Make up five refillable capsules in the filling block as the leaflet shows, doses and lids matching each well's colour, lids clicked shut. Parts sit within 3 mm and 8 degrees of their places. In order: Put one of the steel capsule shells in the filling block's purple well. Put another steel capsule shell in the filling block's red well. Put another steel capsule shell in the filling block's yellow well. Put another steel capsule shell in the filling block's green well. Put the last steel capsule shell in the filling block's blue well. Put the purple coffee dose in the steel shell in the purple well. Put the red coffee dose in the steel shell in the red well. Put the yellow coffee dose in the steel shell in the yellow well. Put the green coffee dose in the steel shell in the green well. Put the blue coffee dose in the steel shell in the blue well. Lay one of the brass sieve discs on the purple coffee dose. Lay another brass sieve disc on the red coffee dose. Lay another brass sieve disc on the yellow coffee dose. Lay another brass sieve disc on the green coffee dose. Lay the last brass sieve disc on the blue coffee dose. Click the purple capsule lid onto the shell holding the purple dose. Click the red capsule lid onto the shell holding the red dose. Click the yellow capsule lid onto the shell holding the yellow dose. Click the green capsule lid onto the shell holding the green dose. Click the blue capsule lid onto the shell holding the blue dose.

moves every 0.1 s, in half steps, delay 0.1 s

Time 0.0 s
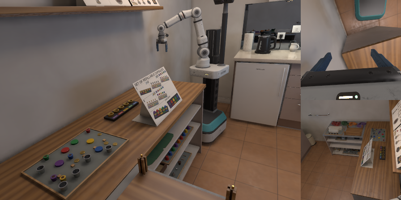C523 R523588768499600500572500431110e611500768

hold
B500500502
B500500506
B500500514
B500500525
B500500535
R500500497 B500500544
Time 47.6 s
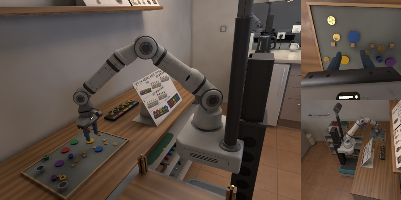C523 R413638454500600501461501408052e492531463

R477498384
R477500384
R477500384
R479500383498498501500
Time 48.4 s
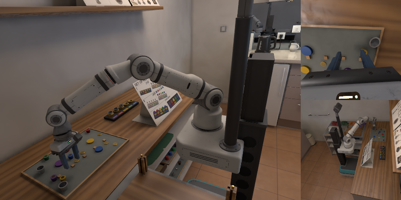C523 R404637407500600500462500408052e485547440

R485518425
R491520451
R496514475
hold
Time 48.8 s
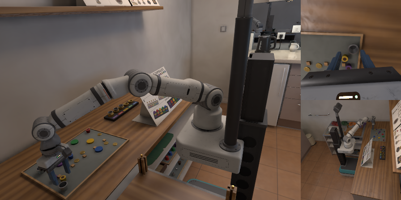C523 R401641391500600500462500407052e482560431

hold
hold
R498514501
R498528501
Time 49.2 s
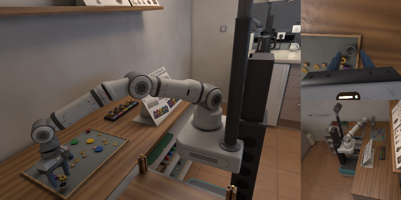C523 R401641390500600500462500408052e482561431

R499534503
R501528502
R500518500
R500512500
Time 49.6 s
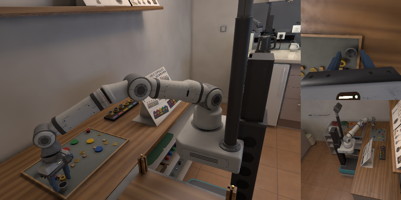C523 R401647390500600500462500407052e481564430

R500506500
hold
hold
R500500500500500500479
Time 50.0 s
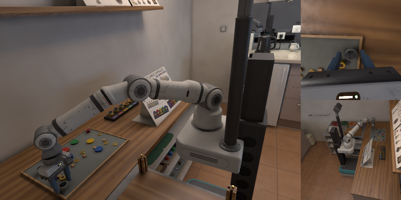C523 R401649390500600500462499407052e481565430

hold
hold
hold
hold
hold
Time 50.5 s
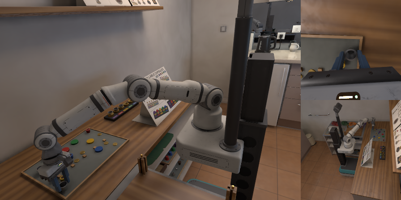C523 R401649390500600500462499407035e481565430

R500488500
R500470500500500500494
R501446506
R503428519
